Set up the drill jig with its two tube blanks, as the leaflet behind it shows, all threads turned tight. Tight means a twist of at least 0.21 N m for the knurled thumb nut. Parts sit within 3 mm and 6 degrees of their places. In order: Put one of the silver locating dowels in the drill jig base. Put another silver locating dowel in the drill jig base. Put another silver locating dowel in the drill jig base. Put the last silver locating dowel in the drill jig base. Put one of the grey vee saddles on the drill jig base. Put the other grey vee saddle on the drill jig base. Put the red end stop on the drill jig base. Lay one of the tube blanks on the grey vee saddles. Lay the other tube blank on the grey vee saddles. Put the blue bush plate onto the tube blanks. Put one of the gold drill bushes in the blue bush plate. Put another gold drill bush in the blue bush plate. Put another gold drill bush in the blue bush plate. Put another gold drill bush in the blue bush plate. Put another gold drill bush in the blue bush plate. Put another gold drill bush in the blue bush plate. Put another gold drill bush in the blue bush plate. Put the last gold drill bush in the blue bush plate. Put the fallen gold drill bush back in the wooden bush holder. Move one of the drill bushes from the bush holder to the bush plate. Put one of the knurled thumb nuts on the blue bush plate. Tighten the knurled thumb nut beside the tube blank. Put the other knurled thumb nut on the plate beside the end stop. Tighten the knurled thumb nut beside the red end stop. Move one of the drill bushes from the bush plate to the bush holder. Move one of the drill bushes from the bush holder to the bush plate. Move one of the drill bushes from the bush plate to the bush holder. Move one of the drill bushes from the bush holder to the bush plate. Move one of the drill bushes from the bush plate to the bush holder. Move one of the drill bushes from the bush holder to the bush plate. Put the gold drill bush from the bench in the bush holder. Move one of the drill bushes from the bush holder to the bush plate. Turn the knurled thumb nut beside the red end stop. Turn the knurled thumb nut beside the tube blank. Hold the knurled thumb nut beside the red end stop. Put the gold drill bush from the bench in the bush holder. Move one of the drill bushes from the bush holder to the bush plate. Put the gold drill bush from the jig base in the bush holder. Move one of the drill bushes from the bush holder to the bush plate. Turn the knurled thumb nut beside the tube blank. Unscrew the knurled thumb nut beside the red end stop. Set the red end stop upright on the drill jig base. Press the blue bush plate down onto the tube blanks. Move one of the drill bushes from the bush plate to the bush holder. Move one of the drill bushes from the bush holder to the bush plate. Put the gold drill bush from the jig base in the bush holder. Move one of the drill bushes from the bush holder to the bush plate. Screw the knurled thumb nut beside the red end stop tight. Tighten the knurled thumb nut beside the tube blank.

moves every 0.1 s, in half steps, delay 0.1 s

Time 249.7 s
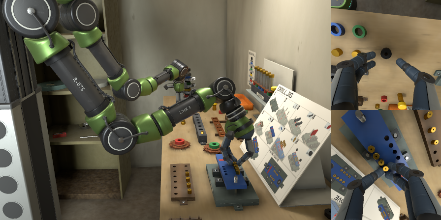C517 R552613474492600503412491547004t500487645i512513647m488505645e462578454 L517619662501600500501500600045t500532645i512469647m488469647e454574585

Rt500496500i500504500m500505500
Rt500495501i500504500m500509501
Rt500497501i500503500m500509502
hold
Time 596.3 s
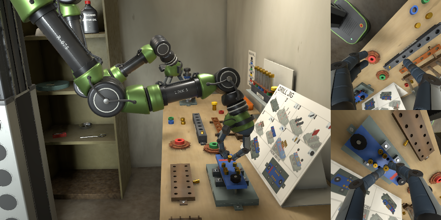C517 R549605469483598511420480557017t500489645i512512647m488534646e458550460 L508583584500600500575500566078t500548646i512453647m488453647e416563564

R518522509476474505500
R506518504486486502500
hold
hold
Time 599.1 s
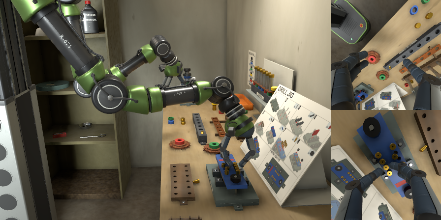C517 R553612470493599488411499545024t500484645i512517647m488534646e457550464 L508583585500600500575500566078t500548646i512453647m488453647e416563564

hold
hold
hold
hold
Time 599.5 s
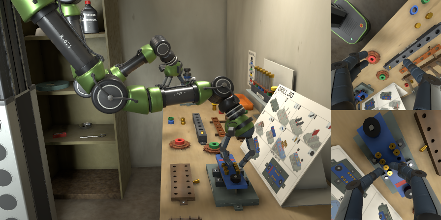C517 R553612470493599488411499545024t500484645i512516647m488534646e457550464 L508583585500600500575500566078t500548646i512453647m488453647e416563564

hold
R497496499
R497486499
R497472499
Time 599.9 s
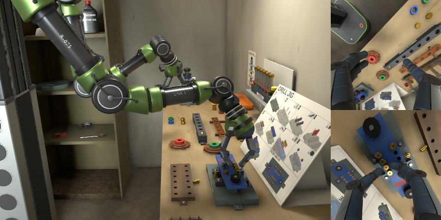C517 R553612470493599488411499545024t500484645i512516647m488534646e457550464 L508583585500600500575500566078t500548646i512453647m488453647e416563564

R497462499
R497458499
R497468499
hold
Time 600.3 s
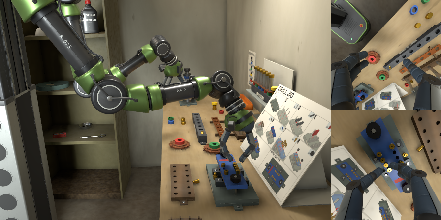C517 R553608470493599489411499545024t500484645i512516647m488534646e456551464 L508583585500600500575500566078t500548646i512453647m488453647e416563564

R499490498
hold
hold
hold
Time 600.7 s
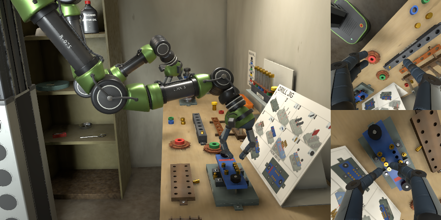C517 R553606470493599489411499545024t500484645i512516647m488534646e457551464 L508584585500600500575500566078t500548646i512453647m488453647e416563564

R491494524504484498500t500490500i500508500m500490500
R483490552507468497500t500485500i500513500m500496500
R473490588513446494500i500512500
R469496608516434492500
R471514602519434493500
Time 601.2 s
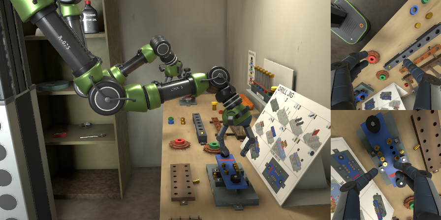C517 R551605476495599491406499533039t500472646i512527647m488529646e453552464 L508584584500600500575500566078t500548646i512453647m488453647e416563564

R477536582518442496500
R485548549513462499500
R493548523508478498500
R497534508
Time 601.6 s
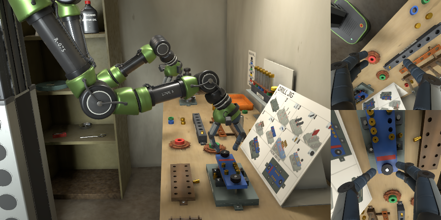C517 R548609491500600498400500501043t500469646i512530647m488530646e448555465 L508583585500600500575500566078t500548646i512453647m488453647e416563564

hold
hold
hold
hold
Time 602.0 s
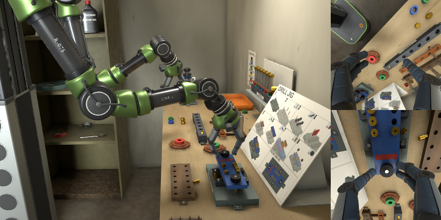C517 R548613492500600500400500497043t500469646i512530647m488530646e447555464 L508584585500600500575500566078t500548646i512453647m488453647e416563564

hold
Rt500504500i500496500m500496500
Rt500505500i500495500m500495500
Rt500505500i500495500
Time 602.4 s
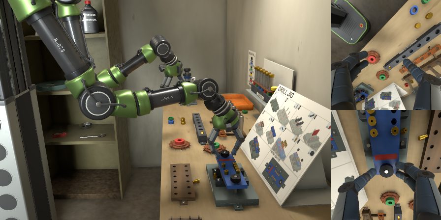C517 R548613492500600500400500497040t500471646i512528647m488528646e447555464 L508584585500600500575500566078t500548646i512453647m488453647e416563564

Rt500505500i500495500m500495500
Rt500505500i500495500m500495500
Rt500505500i500495500m500495500
Rt500505500i500495500m500495500
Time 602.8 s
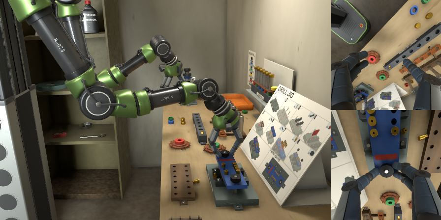C517 R548613492500600500400500497027t500478646i512522647m488522646e447555464 L508583585500600500575500566078t500548646i512453647m488453647e416563564

Rt500501500i500499500m500495500
Rt500501500i500499500m500499500
Rt500511496i500491497m500493498
Rt500521491i500484494m500486494
Ri500484494
Rm500486495
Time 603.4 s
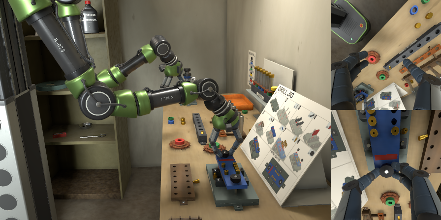C517 R548613492500600500400500497021t500481645i512520646m488518646e447555464 L508584585500600500575500566078t500548646i512453647m488453647e416563564

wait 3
R497496499500516500500
R496496497500532500500
R496496497500552500500
R496496497500566500500t500521491i500483494m500484494
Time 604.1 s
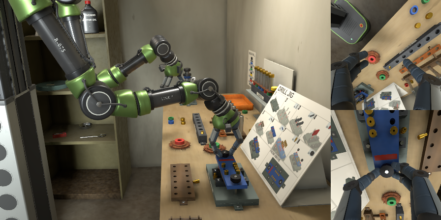C517 R548613492500600500400500503021t500481645i512520646m488518646e448555465 L508584585500600500575500566078t500548646i512453647m488453647e416563564

R496496497500574500500t500524489i500481493m500482493
R496496497499578498500t500526488i500479492m500480492
R496496497499580498500
R496496497499580498500
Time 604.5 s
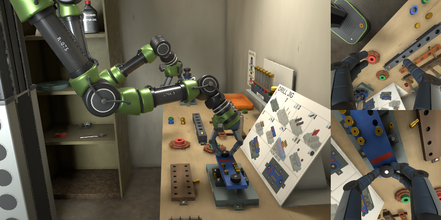C517 R548613492500600500407500538020t500481645i512519646m488518646e450553467 L508584585500600500575500566078t500548646i512453647m488453647e416563564

R496496497500580500500
R496496497500580500500
R497496499500580500500
R497496499498580501500
